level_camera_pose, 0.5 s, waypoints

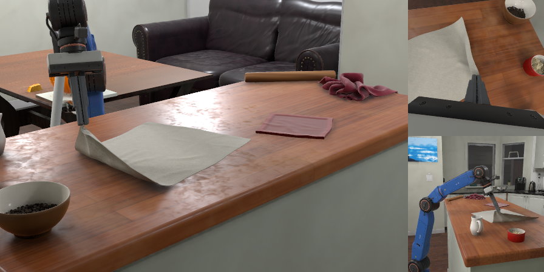R -302 412 1385, 14 90 -41, -94 -1 -35, 2. Camera 1568, 0 31 95, 100 1 0
R425603596514590459406499465002

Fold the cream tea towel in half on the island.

R437600621520593470418500443000
